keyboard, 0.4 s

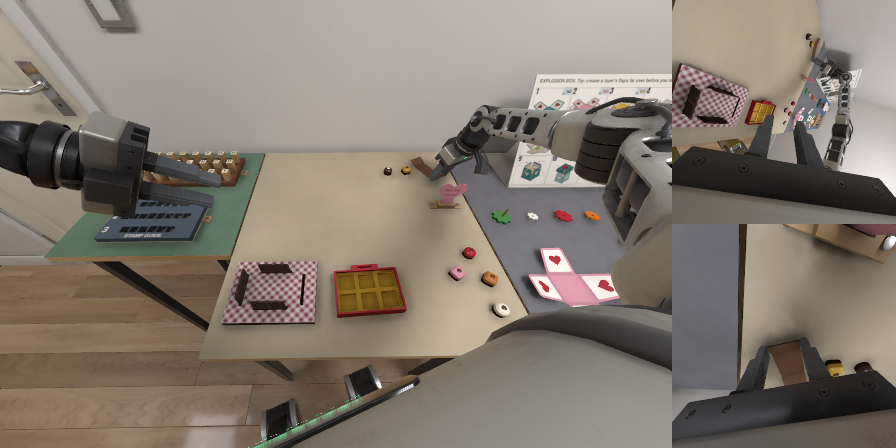R 330 447 583, -15 95 27, -88 0 -48, 43. L -187 219 247, 77 58 28, 54 -82 19, 29. Base. Head -20 50. Camera 1266, 0 77 64, 100 0 0

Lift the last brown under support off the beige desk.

R> d1 r23 x2
